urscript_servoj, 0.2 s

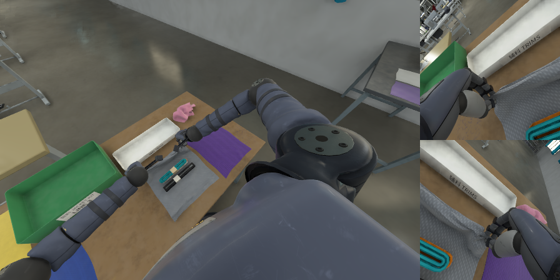R joints 66 44 -112 94 17 -41 88, 533 -203 62, 1 0 -100, 99 14 1, 0, tips 15 48 121, 21 58 125, 4 55 123, -12 53 121, -27 55 109. L joints 46 21 -86 89 10 -74 89, 516 46 60, 2 0 -100, -99 -14 -2, 0, tips 16 -45 122, 21 -59 125, 4 -55 124, -13 -52 122, -27 -55 109. Torso joints 850. Base. Head -40 56. Camera 105 -46 750, 43 -36 -83, -64 -77 0
servoj([1.1577, 0.7696, -1.9619, 1.6443, 0.2970, -0.7086, 1.5300]) # right
rq_move(255) # right
set_thumb([0.015, 0.048, 0.121]) # right
set_index([0.021, 0.058, 0.125]) # right
set_middle([0.004, 0.055, 0.123]) # right
set_ring([-0.012, 0.053, 0.121]) # right
set_little([-0.027, 0.055, 0.109]) # right
servoj([0.7994, 0.3657, -1.5032, 1.5532, 0.1666, -1.2924, 1.5577]) # left
rq_move(255) # left
set_thumb([0.016, -0.045, 0.122]) # left
set_index([0.021, -0.059, 0.125]) # left
set_middle([0.004, -0.055, 0.124]) # left
set_ring([-0.013, -0.052, 0.122]) # left
set_little([-0.027, -0.055, 0.109]) # left
set_torso([0.850])
set_base([0.000, 0.000, 0.0000])
set_head([-0.6950, 0.9761])

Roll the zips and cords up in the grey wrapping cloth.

servoj([1.1385, 0.7205, -1.9531, 1.5488, 0.3101, -0.6658, 1.5185]) # right
set_thumb([0.017, 0.056, 0.117]) # right
set_index([0.021, 0.049, 0.121]) # right
set_middle([0.004, 0.054, 0.123]) # right
set_ring([-0.012, 0.054, 0.121]) # right
set_little([-0.027, 0.056, 0.109]) # right
servoj([0.7931, 0.3451, -1.5003, 1.4741, 0.1603, -1.2337, 1.5491]) # left
set_thumb([0.017, -0.057, 0.117]) # left
set_index([0.020, -0.048, 0.121]) # left
set_middle([0.005, -0.053, 0.122]) # left
set_base([0.000, 0.000, 0.0001])
